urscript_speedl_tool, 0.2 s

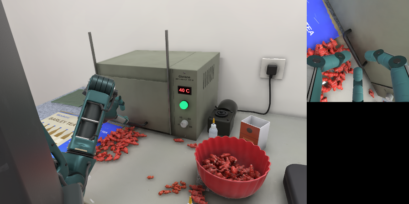R -149 349 710, 30 60 74, 91 -40 -5, 30, tips 0 -24 153, 20 12 152, -20 12 152. Camera 441, -3 40 92, 100 7 0

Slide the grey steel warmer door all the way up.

speedl(in_tool([-0.050, -0.029, 0.044, 0.00, 0.00, 0.00]), a=5)
rq_move(202)
set_thumb([0.000, 0.000, 0.000])
set_index([0.000, 0.000, 0.000])
set_middle([0.000, 0.000, 0.000])
